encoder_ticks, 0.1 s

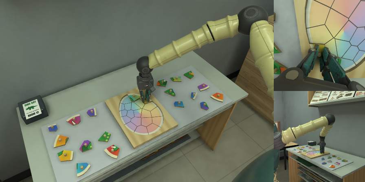R joints 119 37 42 100 -69 -60 -99, 770 -230 48, 0 0 -100, 55 83 0, 15. Torso joints 519. Camera 215 369 944, 50 -48 -72, -71 -70 -2
3402,2467,2530,3181,1262,1368,919,15,519

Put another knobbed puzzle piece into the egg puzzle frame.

3407,2467,2531,3182,1266,1364,919,19,519
